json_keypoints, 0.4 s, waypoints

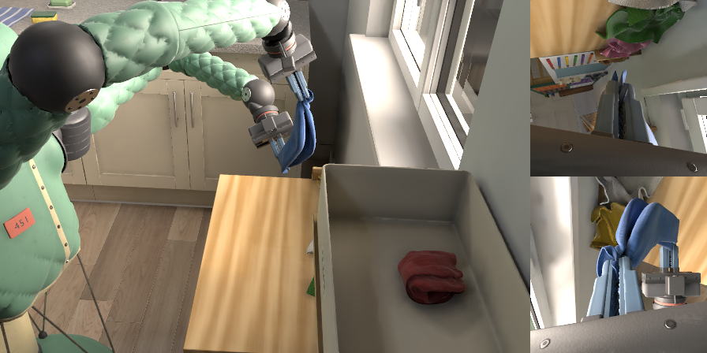R 659 344 402, 33 26 -91, -71 -56 -42, 4. L 620 381 190, 56 -66 -49, 82 39 41, 4. Camera 897 -750 933, -23 79 -56, 96 29 3
{"right": {"points": [619.4, 312.4, 510.9, 668.0, 350.8, 407.3, 650.7, 337.2, 397.0]}, "left": {"points": [552.8, 460.3, 248.7, 630.0, 385.3, 194.4, 610.6, 376.0, 184.7]}}

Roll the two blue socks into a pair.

{"right": {"points": [633.3, 314.7, 508.7, 676.7, 350.5, 402.3, 662.6, 338.6, 394.4]}, "left": {"points": [549.9, 450.9, 244.3, 629.5, 374.3, 196.4, 614.7, 369.3, 183.9]}}
